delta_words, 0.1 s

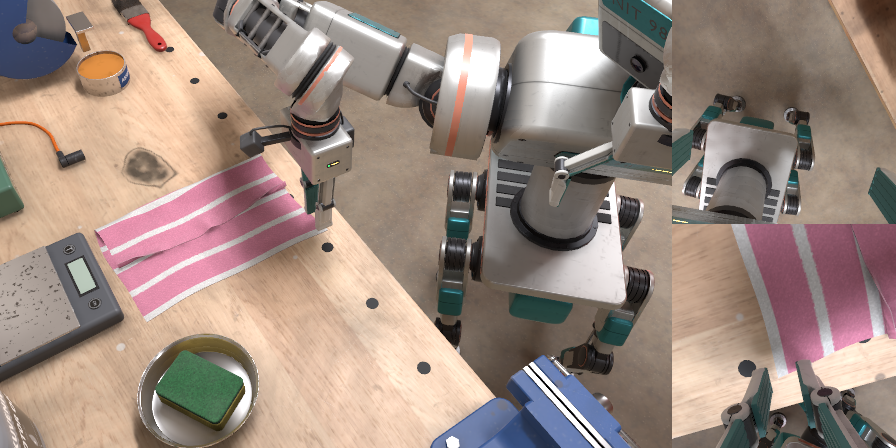R -20 717 593, 1 100 1, -47 0 88, 24. L 367 601 502, 1 100 8, -98 0 20, 144. Camera 765, 1 78 62, 100 -1 0

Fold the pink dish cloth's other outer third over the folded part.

R left 2 down 25 near 1 tipaway 0 L right 0
